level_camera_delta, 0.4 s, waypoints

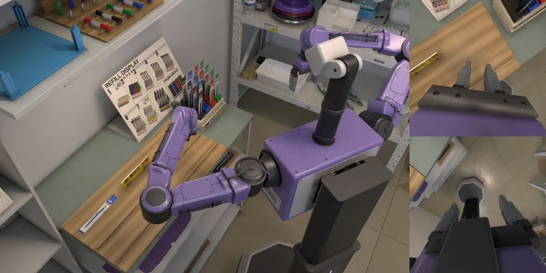R 373 968 1178, 0 100 0, 90 0 43, 94. L -106 1107 1029, -11 90 43, 98 2 22, 32. Base. Camera 1265, -1 73 68, 100 1 0

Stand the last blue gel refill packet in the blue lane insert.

R500500501500500500500 L375542389456537498500 B500500500
